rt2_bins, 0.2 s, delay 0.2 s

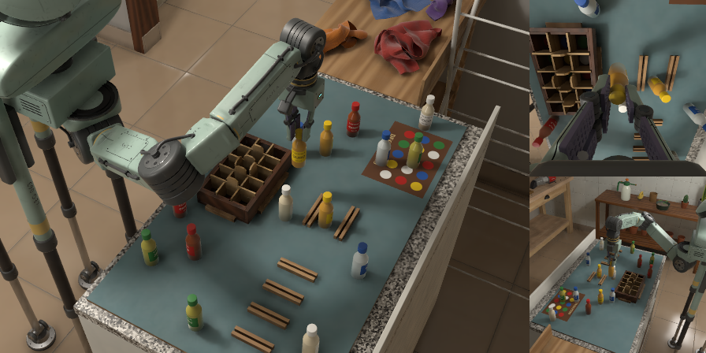R 628 208 210, 1 0 -100, 100 0 1, 18. Base. Camera 1096 -781 1273, -33 58 -74, 87 49 0

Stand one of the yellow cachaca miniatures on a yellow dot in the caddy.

0 93 111 129 128 128 128 255 128 128 128
